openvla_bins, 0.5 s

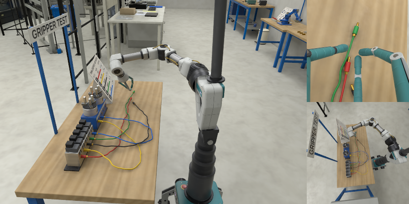R -182 -111 1871, 25 43 87, 93 12 -34, 18, tips 0 -29 199, 7 4 200, -7 5 200. Base. Camera 917, 1 -87 -49

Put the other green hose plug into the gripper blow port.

131 129 137 127 136 132 27 128 128 128 128 128 128 128 128 128 128 128 128
